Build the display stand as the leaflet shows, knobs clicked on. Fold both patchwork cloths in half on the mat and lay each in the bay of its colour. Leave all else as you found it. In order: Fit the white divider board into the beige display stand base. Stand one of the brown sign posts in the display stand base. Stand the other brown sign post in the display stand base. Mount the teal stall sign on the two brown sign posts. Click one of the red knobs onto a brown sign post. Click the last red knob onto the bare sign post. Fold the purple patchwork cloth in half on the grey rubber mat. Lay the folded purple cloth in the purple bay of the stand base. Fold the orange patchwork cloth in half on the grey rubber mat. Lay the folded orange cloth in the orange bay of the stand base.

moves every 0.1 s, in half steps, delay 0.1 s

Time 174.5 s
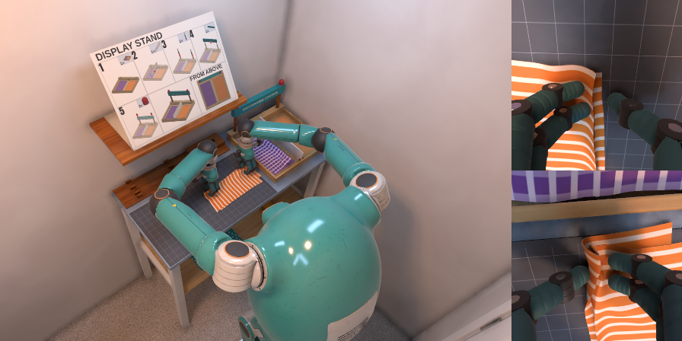C551 R510813511502600498565497424013t500486640i512517643m488516643e581747494 L475812480502600498435503576017t500518646i512481646m488488647e448743412

R501504503t500507499i500492499m500492499
Rt500507498i500493499m500491498 Lt500493499
Rt500508498i500494499m500491498 Lt500492499m500499500
Ri500494499m500491498 Li500499501
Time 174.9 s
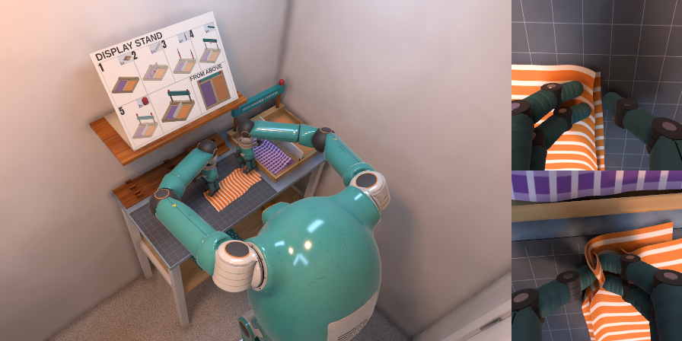C551 R510813511502600498565498424001t500491641i512509643m488511643e581747494 L475812480502600499435502576014t500514647i512479646m488487646e448743412

Rt500508497i500493498m500492498 Lt500493499
Rt500509497i500492498m500491498 Lt500492499
Rt500509496i500492497 Lt500493499i500499500
Rt500510496i500491497m500491497 Lt500492499
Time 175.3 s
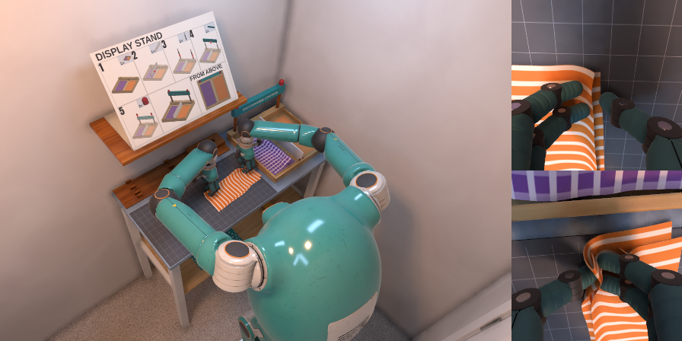C551 R510813511502600498565498424000t500492642i512508644m488509644e581747494 L475812480502600499435502576010t500510647i512479647m488487646e448743412

Rm500490497 Lt500492499
Lt500495498i500502500m500502500
Rt500511495i500490496 Lt500489494i500508498m500507498
Lt500484491i500513497m500512496
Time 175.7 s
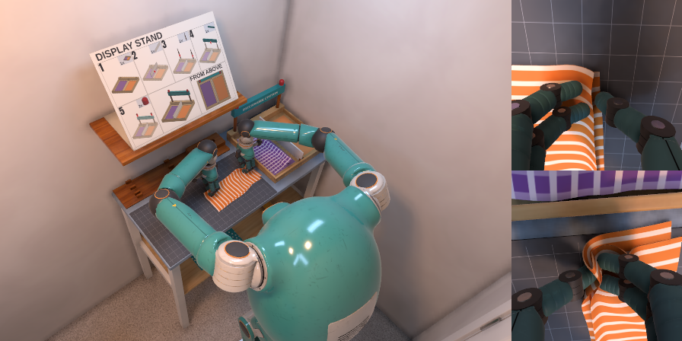C551 R510813511502600498565498424000t500492642i512508644m488508644e581747494 L475812480501600499435502576007t500507647i512479646m488487646e448743412

Lt500481489i500514495m500514494
Lt500482490i500512496m500513495
hold
Rm500490496
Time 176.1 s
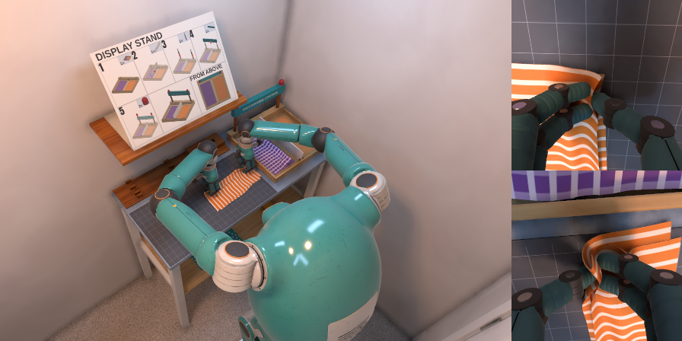C551 R510813511501600498565498424000t500492642i512508644m488508644e581747494 L475812479502600498436503576000t500503645i512487644m488489645e448743412

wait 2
R504496500 L502496497500500500500
R507482497502502501500 L504482493503500502500
R507474497503502502500 L503472495
R507472497503500502500t500512495 L503472495502500504500
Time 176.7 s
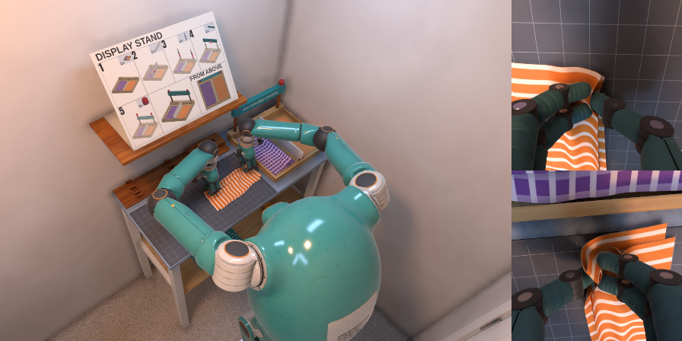C551 R510810510501600499565499424000t500492642i512508645m488507644e583746495 L476810479501600499436501577000t500502644i512487644m488489646e447742411

R504486498 L502486497m500514495
R501498498i500489496 L501498498
Rt500512494m500490496
hold
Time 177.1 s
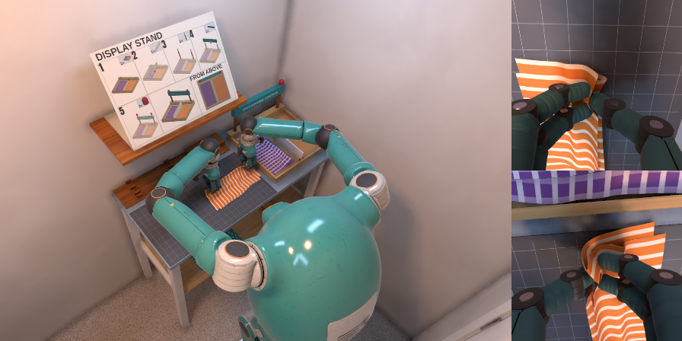C551 R511807510500600500565500424000t500492643i512509645m488507644e585744496 L476807478500600500436500577000t500502644i512487644m488489646e446740411

Ri500488495m500489496 Li500509497
Rt500513494
R504494498502500504500 L502496497503498502500
R507480493511498509500 L506482490511498509500
R512470489516496512500 L511470486517498514500
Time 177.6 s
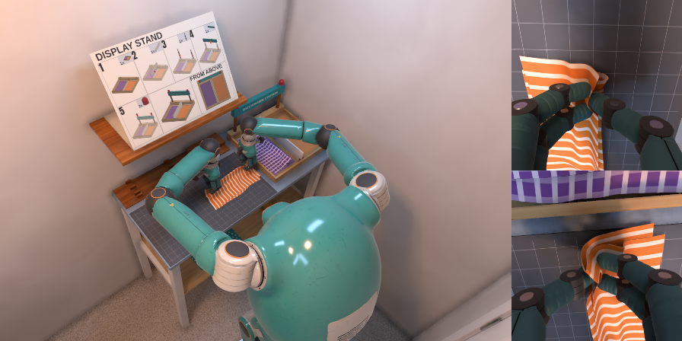C551 R511807510499600501565501424000t500492643i512508645m488507645e586744496 L476806478499600501435499576000t500502644i512487645m488489646e445740410

R514466485516496515500m500489495 L512466484518496516500
R512464484516498515500i500488495 L510464485515498517500
R509462482515500514500 L507464485514502519500
R497462475507506512500t500514493 L494464484509508520500e491466496
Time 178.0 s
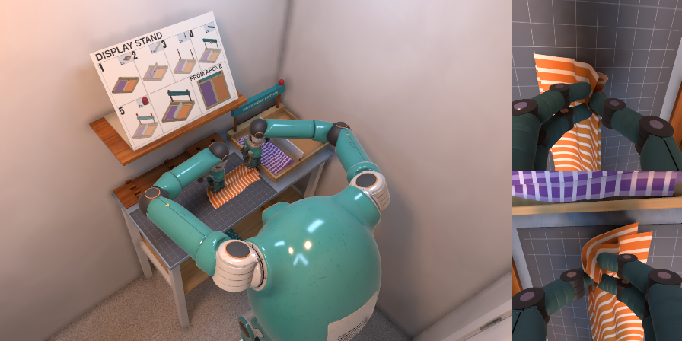C551 R514798506487598515565520427000t500492643i512508645m488507645e597741499 L479797475485598515436479574000t500502644i512487645m488489646e441734407

R482466465497512505500 L475466484499516521500
R471468460491516499500 L463468483490522522500t500484491
R467468460488518497500 L459472483488524523500
R467470460483518496500 L458470485485526524500
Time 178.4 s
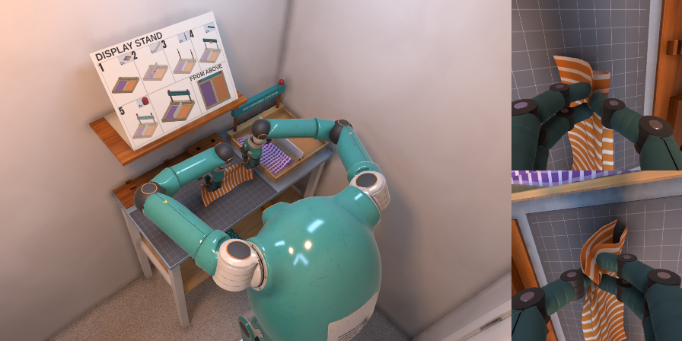C551 R510791500484598515558522422000t500492643i512508646m488507645e594739499 L474791472473595517448471580000t500501644i512487645m488490646e440728407

R469470459483518496500 L458470485485526524500
R469470459485518497500m500488495 L460472484488524523500m500514494
R467470460485518497500 L459472483488524523500
R467472460483518496500 L458472485485524524500
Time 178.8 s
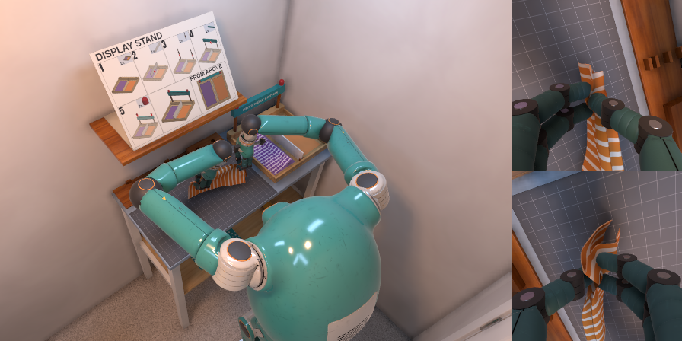C551 R504784491488599506547511413000t500492643i512508645m488507645e584738497 L464784468460590515469472591000t500501644i512487645m488490646e438721405

R468472461485518497500i500488495 L458472485485524524500
R468470461485518497500e460484488 L459472483488524523500
R469470459486518496500 L459472483488524523500
R472474463488516497500 L462474485487524520500
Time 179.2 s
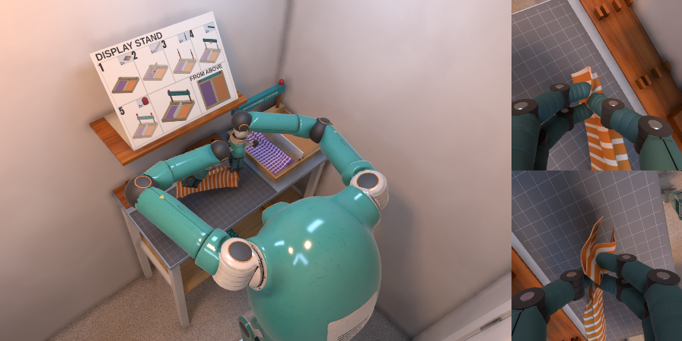C551 R495776480491599494533497406000t500492643i512507646m488507645e572734494 L454777464446583515494479598000t500501644i512487645m488490646e436713401

R478480472489514498500 L468480487489518517500
R486486484492508497500 L479486491495510511500
Ri500488494 L491496499497504505500
L497502501
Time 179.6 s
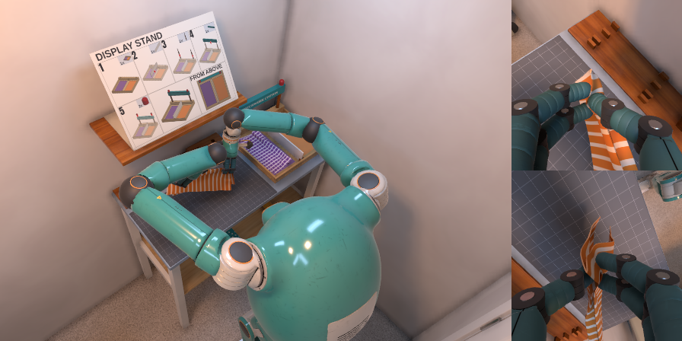C551 R491772475492599488525491404000t500492643i512507646m488507645e568733492 L448772462439578516507485599000t500501644i512487645m488490646e435711398

L500502500500500500500
R502500501
hold
hold
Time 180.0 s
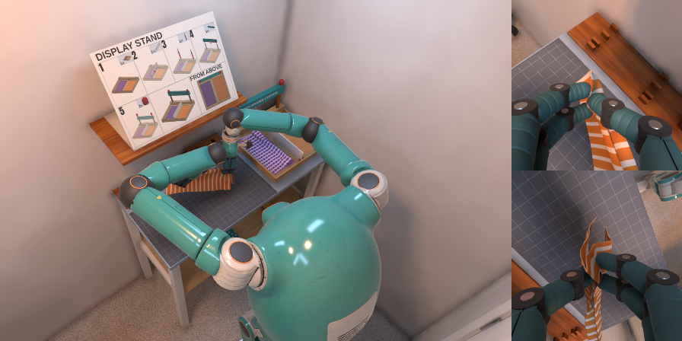C551 R491772474492599488525490404000t500492643i512507646m488507645e568733492 L448772462439577517508486599000t500501644i512487645m488490646e435711398

hold
hold
hold
hold
